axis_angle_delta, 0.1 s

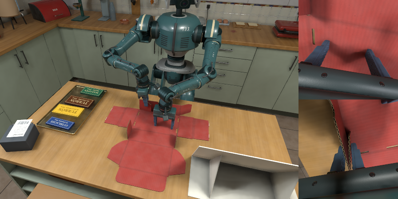R 480 -82 62, 0 13 -99, 100 3 1, 14. L 580 43 15, 0 0 -100, 0 -100 0, 80. Base. Camera 1299 158 778, -75 -21 -63, -27 96 0

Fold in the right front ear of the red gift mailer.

right position: 0.5 0.0 1.4; rotation: 0.05 0.93 0.36 0.4; gripper: 2.5
left position: -0.1 0.0 -1.3; rotation: -0.76 0.62 0.21 0.9; gripper: 8.0
base: 0.0 0.0 0.0
